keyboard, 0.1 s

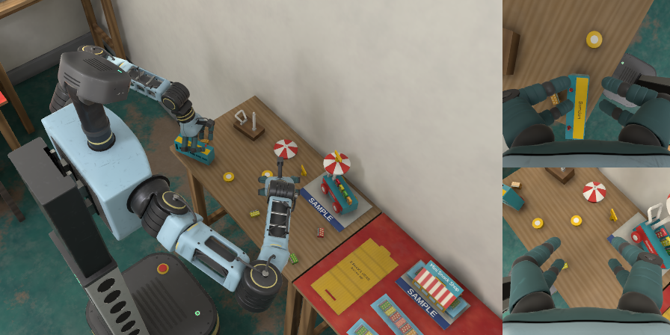R 62 1426 956, 1 76 65, 100 0 -2, 70, tips 19 -43 131, 19 43 131, -19 43 131, -19 -43 131. L -178 1476 1144, 33 93 -16, -42 0 -91, 35, tips 19 26 110, 19 -26 110, -19 -25 110, -19 26 110. Base. Camera 1578, -1 81 58, 100 2 0

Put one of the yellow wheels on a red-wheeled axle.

L> d7 f2 s5 i1 j1 x2 thumb 0 2 0 index 0 -2 0 middle 0 -2 1 ring 0 2 0
